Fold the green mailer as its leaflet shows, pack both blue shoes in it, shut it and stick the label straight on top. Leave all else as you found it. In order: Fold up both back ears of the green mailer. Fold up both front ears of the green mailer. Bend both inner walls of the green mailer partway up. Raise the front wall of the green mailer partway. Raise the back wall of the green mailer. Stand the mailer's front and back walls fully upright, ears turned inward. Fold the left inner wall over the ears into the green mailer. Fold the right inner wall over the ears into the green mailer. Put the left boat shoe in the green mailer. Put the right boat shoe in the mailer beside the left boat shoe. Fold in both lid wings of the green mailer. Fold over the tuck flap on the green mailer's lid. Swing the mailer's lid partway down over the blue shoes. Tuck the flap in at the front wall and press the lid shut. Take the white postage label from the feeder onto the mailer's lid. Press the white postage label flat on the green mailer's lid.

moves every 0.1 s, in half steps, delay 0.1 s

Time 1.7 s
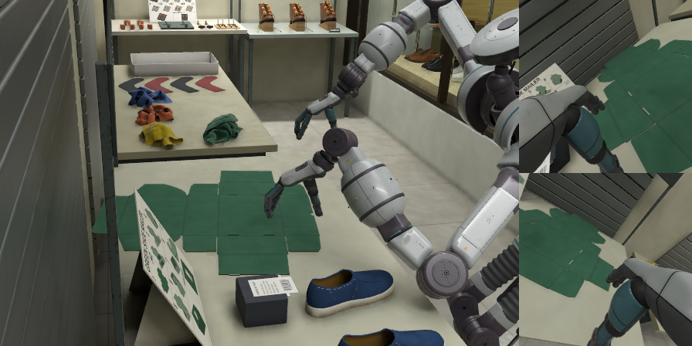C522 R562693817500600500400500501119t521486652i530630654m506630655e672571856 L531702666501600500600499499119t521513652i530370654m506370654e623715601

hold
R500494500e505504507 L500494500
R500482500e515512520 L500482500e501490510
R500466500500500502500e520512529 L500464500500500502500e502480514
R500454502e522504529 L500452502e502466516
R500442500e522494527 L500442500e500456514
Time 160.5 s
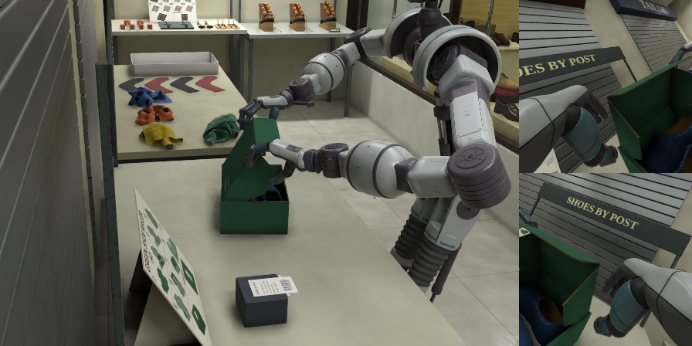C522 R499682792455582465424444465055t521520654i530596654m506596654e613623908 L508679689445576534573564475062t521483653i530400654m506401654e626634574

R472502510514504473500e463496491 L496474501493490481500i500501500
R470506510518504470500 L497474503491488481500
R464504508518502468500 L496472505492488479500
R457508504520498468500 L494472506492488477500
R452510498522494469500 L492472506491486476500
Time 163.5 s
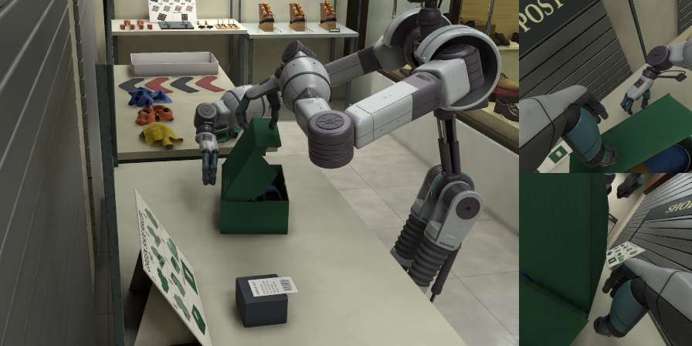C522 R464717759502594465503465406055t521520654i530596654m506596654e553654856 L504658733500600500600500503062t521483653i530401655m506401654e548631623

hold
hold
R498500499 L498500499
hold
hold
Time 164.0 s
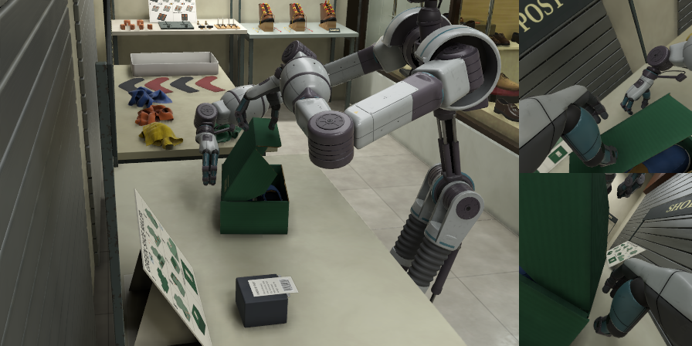C522 R464717759502594466503466406055t521520654i530596654m506596654e553654856 L504658733500600500600500503062t521483653i530401655m506401654e548631623

hold
R508500500 L499504498500500492500
R516502501 L497510495500500485500
R520502502 L497518495500500487500
R519502499 L501528498499500496500
R513500500 L508538500501500504500
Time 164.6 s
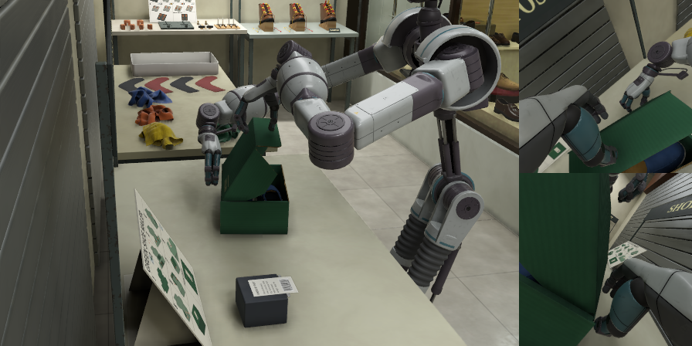C522 R466717759502594466503466406055t521520654i530596654m506596654e554654858 L504660732507600500600493503062t521483653i530401655m506401654e548632623

L515546500501500511500
L521550500499500516500e519526487
R498500499 L523552501500500521500e521526487
L527554502499500525500
L527554500500500529500
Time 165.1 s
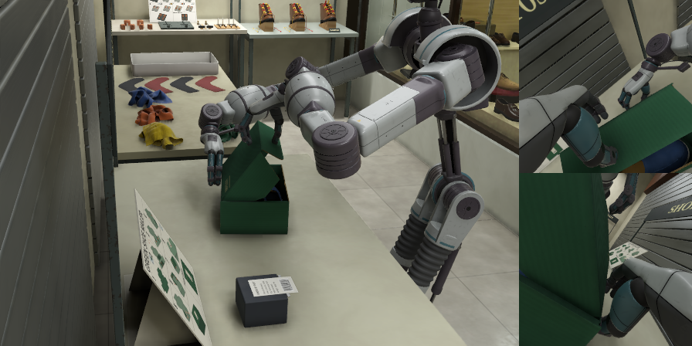C522 R468717759501594466503466406055t521520654i530596654m506596654e555655859 L508671732497600500600503503063t521484653i530401655m506401654e552638621

L527554500499500531500
L527554502499500531500
L525556501500500534500t500498501e526542496
L521558500500498535500t501497501e528542496
L521560500500500535500e529546500
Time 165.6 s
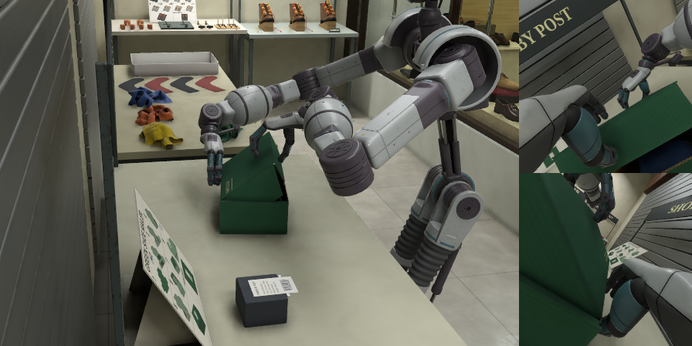C522 R468717759502594466503466406055t521520654i530596654m506596654e555655859 L514684732471596499596529503064t521485653i530401655m506400654e559649619

Ri500500501 L521558500500500535500t501496500e529548502
Ri500501501 L525558501498500533500e528548504
L525550501498500527500t501496500e525540508
L522536504499500504500e513522506
L515522505501500482500e501506504
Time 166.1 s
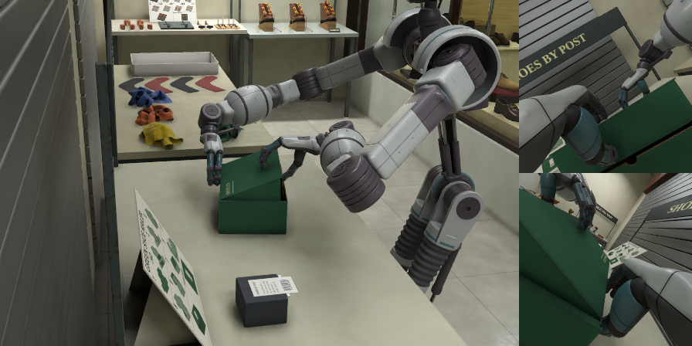C522 R468717759502594466503466406055t521520654i529596655m506596654e555655859 L519697733445584498584555502062t521483654i530401655m506400654e566660619

L507508504501500482500e497496503
Lt500500499i500502500m500502500
Ri500500499 Lt500502499
Lm500503500
Lt500502500
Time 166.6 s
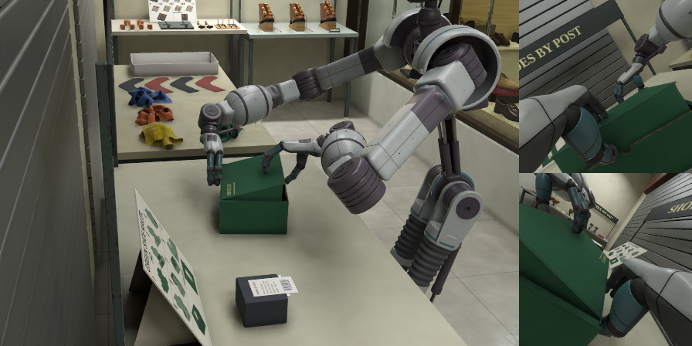C522 R468717759502594466503466406055t521520654i530596655m506596654e555655859 L522700733453588498588547503061t522481653i530400655m506399654e566660620

L500500500i500502500
L502500501500500492500m500503500
L504498499500500479500m500503500
L506498500500500471500m500504500
L508500500501500469500
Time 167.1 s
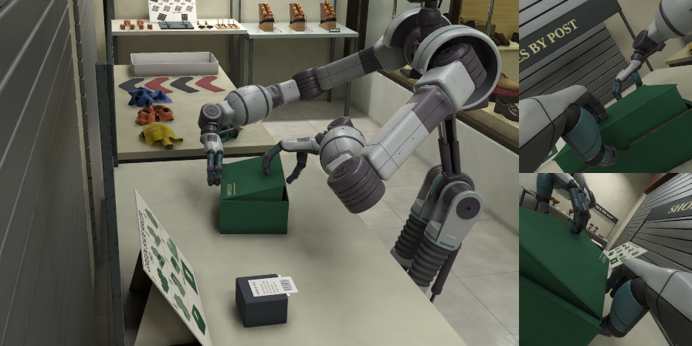C522 R468717759502594466503466406055t521520654i530596654m506596654e555655859 L523700733461592498592539503063t521483653i530401655m506400655e566660620

L511508499501500469500i501500500m500504499e492488500
L513514500501500469500i500499500e492490500
L510522501501500475500e498498499
L508530500500500485500e506506500
L506528500500500494500m500501500e506508500
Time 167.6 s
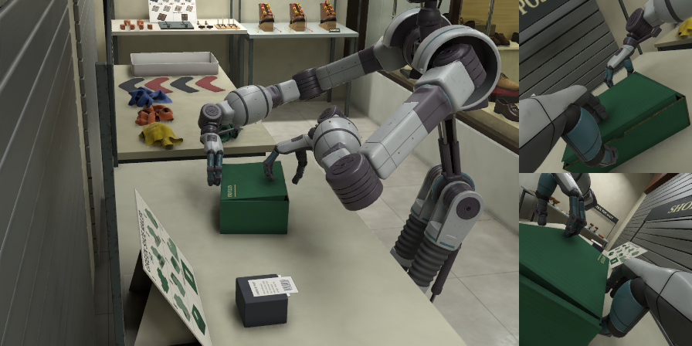C522 R468717759502594466503466406055t521520654i530596654m506596654e555655859 L526704733484599499599516503061t521484653i530401655m506402654e565658619

hold
L500506500
Lm500500501
Lm500499500
R499498502t500496499i500503500m500503500 L506484500499498502500t500496500i500504500m500503500
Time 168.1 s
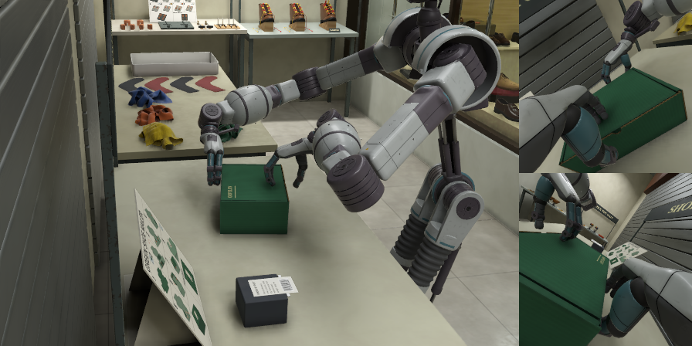C522 R468717759501594466503466406055t521520654i530596654m506596654e555655859 L527707733486599499599514503061t521484653i530401655m506403654e565659619

R499492504 L515454498500498506500t500495500i500505500m500505500
R496486505t500497500 L515438479498498512500t500495500i500505500e498478485
R498484506 L506448445497496516500t500496500i500505500m500504500e518466453
R498482508 L490470417497496516500t500496500i500504500e544460425
R496480507 L471486403499496516500t500496500e558456413
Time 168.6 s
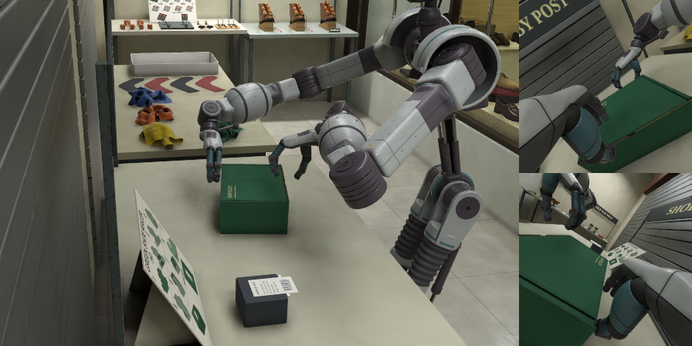C522 R467714761502594466503466406062t521516653i530599654m506599654e555653860 L529696726477597498597523505049t522478653i530408655m506409654e566655616

R493474508 L459492400499496516500i500502500m500501500e567452412
R495474511 L462496399497496516500t500490499i500507499m500504500e574452416
R494472513 L471496397498496514500t499500500i500501500m500499500e581450420
R495472511 L480498396498496514500t500501500i500498500m500499500e587448420
R497474510 L487498392498498514500e594448426
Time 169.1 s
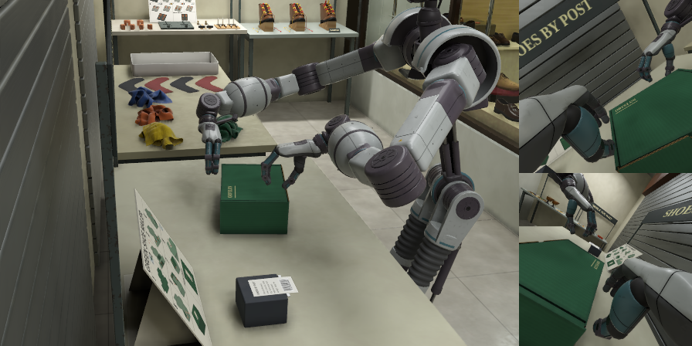C522 R466708763501594466503466406062t521517654i530599654m506599654e555650862 L519694700464593495593536508040t521472653i530412654m506410654e584643594

R497472510 L493496391498498514500i500498500e598446432
R500472508502502501500 L502498392500496513500t500501500e602444439
R502470507 L510496392500496513500e604440446
R508472507504504499500 L520498393498498512500
R516478503505506497500 L530500394498498512500
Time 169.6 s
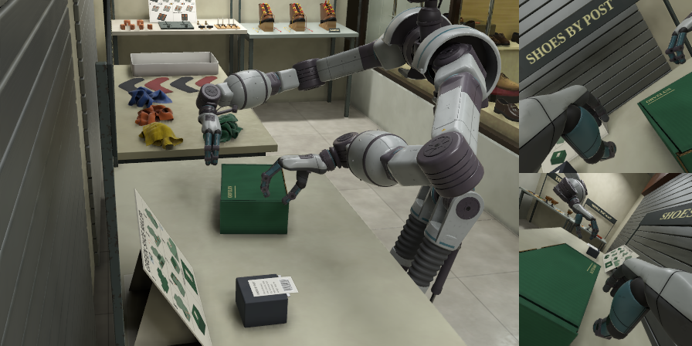C522 R466700765501594467502467406062t521517654i530599654m506599654e555647865 L519693671453588493588547510045t522475653i530409654m506409654e609628577

R517474499504508499500 L535496398498496512500
R521482498506508500500 L547498401498496512500
R522486496506508500500e511478524 L556498406498496514500
R523486494504508499500 L565496411498496514500
R523486494504508499500 L567498416499496516500
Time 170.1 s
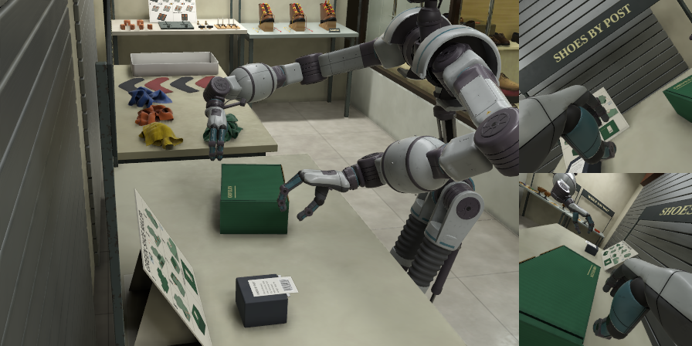C522 R471695765499596472495472404062t521517654i530599654m506599654e558642871 L530691645443582490581557511045t522475653i530409654m506409654e637611569

R525490493506508500500 L567498418499496516500
R523490492506508500500 L553498414497496516500
R523488494504508499500 L532498401497496516500e555454506
R523490494505508497500 L516502394497496516500
R523488494507508498500 L510502390499496516500
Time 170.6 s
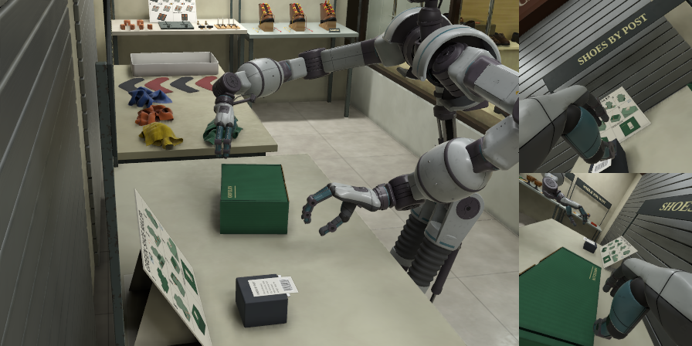C522 R477692764497597477488477404062t521517654i530599654m506599654e561638876 L543690622432572487571569512045t522475653i530409654m506409654e656595569

R521490492506508500500 L508520398497496516500
R521490494506508500500 L498544410496496520500
R520492496504506499500 L487572433496496522500
R514490494504506499500 L476594461496498522500
R512492495504506499500 L472600483496498520500
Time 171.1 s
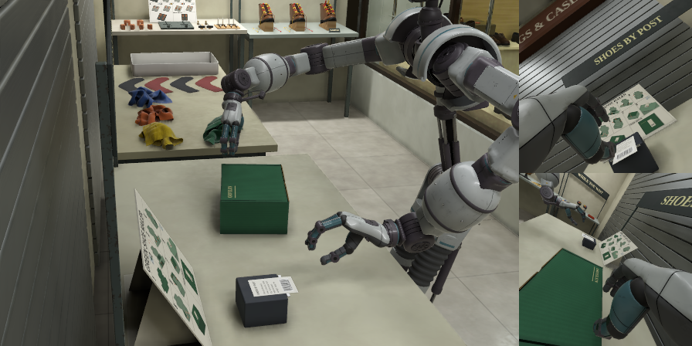C522 R482689762496598482481482403062t521517654i530599654m506599654e563634879 L543700599421559484558581512045t522475653i530409654m506409654e655597568

R512494495502504499500 L473588494497498518500
R509496499502502499500e498488506 L482562499497498511500
L493528502
hold
hold
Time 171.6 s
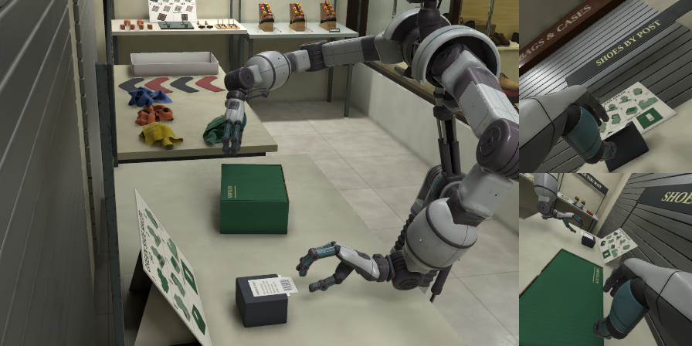C522 R484688761497599485478485404062t521517654i530599654m506599654e562631880 L538715597415550482549587510045t522475653i530409654m506409654e639616569

R502502501 L499500502
L488506498t500497500i500503500m500503500
L466512494t500495500i500505500m500504500
L452516492m500504500
L452514492t500496500i500505500m500504500
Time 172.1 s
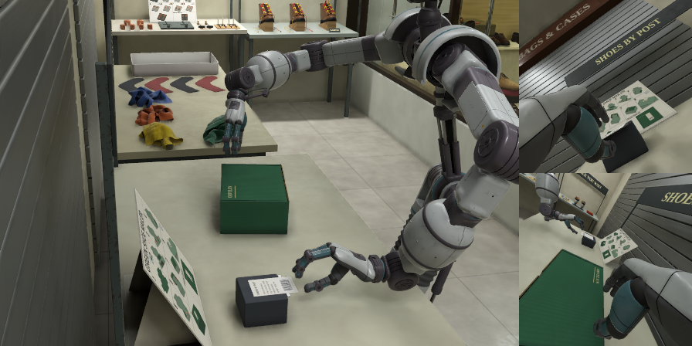C522 R484688762497599485478485404062t521517654i530599654m506599654e563631880 L534717596415550482549587510038t522471653i530413654m506412654e638618569

L459508492t500497500i500505500m500504500
L464504493t500497500m500504500
L475500494t500497500i500505500m500504500
Lt500497500i500505500m500504500
Lt500496500i500505500m500504500
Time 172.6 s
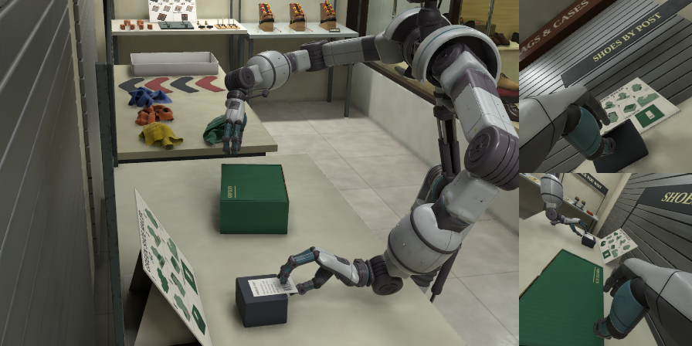C522 R484688762497599485478485404062t521517654i530599654m506599654e563631880 L525718595415550482549587510027t522467653i530420655m506418654e634621570

Li500505500m500504500
Lt499496500i500505500m500504500
Lt499496500i500505500m500504500
Lt500496500i500505500m500504500
Lt500496500i500505500m500505500
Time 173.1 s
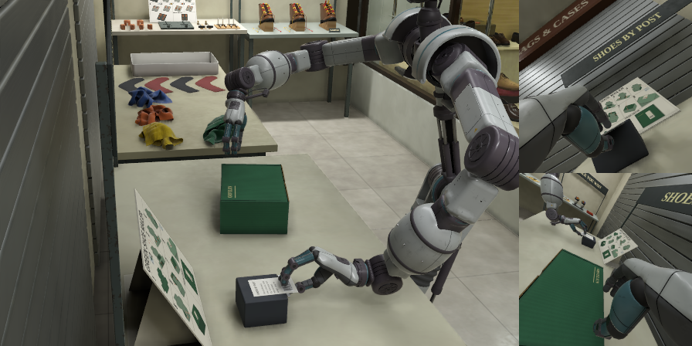C522 R484688762497599485478484404062t521517654i530599654m506599654e563631880 L525718595415550482549587510015t521461653i530427655m506424654e634621570

Lt500496500i500505500m500505500
Lt500496500i500506500m500505500
Lt500496500i500503500m500505500
Lt500496500i500500499m500505500
Lt500499500i500502499m500502500
